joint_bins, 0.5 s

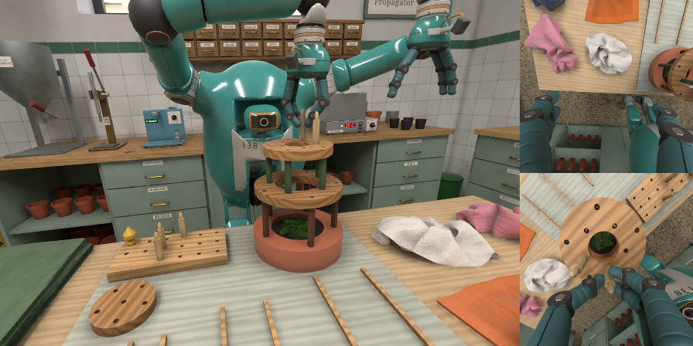R joints 116 31 -73 90 -67 95 37, 374 47 1105, -6 -3 -100, -66 -75 6, 3, tips 0 -10 146, 12 11 147, -12 9 147. L joints 99 92 -60 110 -66 106 -45, 370 337 1158, 0 0 -100, 0 -100 0, 126, tips 0 75 145, 12 -74 147, -12 -74 147. Torso joints 480. Base. Camera 900 -151 1160, -94 17 -30, 19 98 -4

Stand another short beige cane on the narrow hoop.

127 128 127 129 127 126 129 12 128 123 130 128 133 129 128 132 129 128 128 128 128 128 128 128 255 128 128 128 128 128 128 128 128 128 128 128 128 128
